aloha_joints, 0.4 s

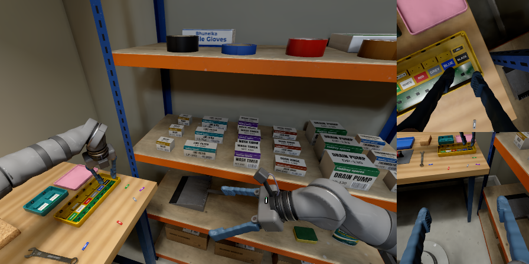R joints 32 63 -41 137 -122 53 -22, 438 -101 152, 39 75 -54, 91 -40 11, 124. L joints 81 36 -84 69 -140 97 38, 704 317 60, 23 13 -97, 56 -83 2, 32. Camera 110 -8 602, 86 -8 -50, -9 -100 0
[1.406, 0.637, -1.464, 1.196, -2.443, 1.687, 0.668, 0.26, 0.557, 1.106, -0.708, 2.399, -2.135, 0.918, -0.392, 1.00]

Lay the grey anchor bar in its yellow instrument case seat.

[1.392, 0.703, -1.464, 1.364, -2.386, 1.606, 0.461, 0.26, 0.558, 1.105, -0.709, 2.400, -2.138, 0.920, -0.390, 1.00]
